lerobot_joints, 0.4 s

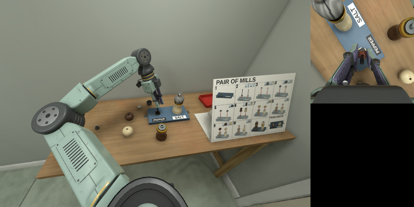R joints -48 99 72 101 58 97 -118, 661 -99 964, -19 -30 -94, -84 54 0, 19. Torso joints 602. Base. Head -9 41. Camera 239 -13 1339, 74 -12 -66, -16 -99 0
{"j1.pos": -48.0, "j2.pos": 98.7, "j3.pos": 71.5, "j4.pos": 101.0, "j5.pos": 58.5, "j6.pos": 97.1, "j7.pos": -117.5, "grip.pos": 16, "t1.pos": 602.0, "forward.pos": 0.0, "left.pos": 0.0, "turn_left.pos": 0.0, "pan.pos": -9.2, "tilt.pos": 41.3}

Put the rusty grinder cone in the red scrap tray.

{"j1.pos": -45.2, "j2.pos": 104.9, "j3.pos": 65.6, "j4.pos": 93.3, "j5.pos": 52.7, "j6.pos": 103.7, "j7.pos": -118.3, "grip.pos": 10, "t1.pos": 602.3, "forward.pos": -0.1, "left.pos": 0.0, "turn_left.pos": 0.0, "pan.pos": -9.1, "tilt.pos": 41.3}
